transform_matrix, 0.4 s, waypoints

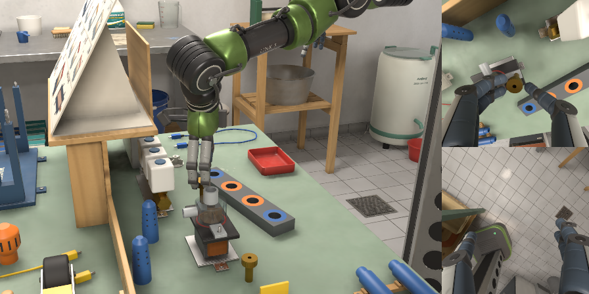R 327 -441 172, 16 -7 -99, -24 -97 3, 126, tips 0 -75 146, 12 74 147, -12 74 147. L 395 582 128, -1 8 -100, 13 -99 -8, 29, tips 0 24 145, 12 -23 146, -12 -23 146. Base. Camera 121 1376 548, 27 -88 -39, -96 -29 1
right matrix: 0.958 -0.238 0.159 0.327 -0.230 -0.971 -0.065 -0.441 0.170 0.026 -0.985 0.172; gripper: 0.126; thumb: 0.000 -0.075 0.146; index: 0.012 0.074 0.147; middle: -0.012 0.074 0.147
left matrix: 0.991 0.133 -0.012 0.395 0.134 -0.988 0.081 0.582 -0.001 -0.082 -0.997 0.128; gripper: 0.029; thumb: 0.000 0.024 0.145; index: 0.012 -0.023 0.146; middle: -0.012 -0.023 0.146
base: 0.000 0.000 0.000

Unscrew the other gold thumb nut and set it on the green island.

right matrix: 0.958 -0.238 0.160 0.327 -0.230 -0.971 -0.066 -0.442 0.171 0.026 -0.985 0.172
left matrix: 0.996 -0.090 0.006 0.394 -0.090 -0.993 0.074 0.582 0.000 -0.074 -0.997 0.124; thumb: 0.000 0.023 0.145; index: 0.012 -0.023 0.147; middle: -0.012 -0.022 0.146
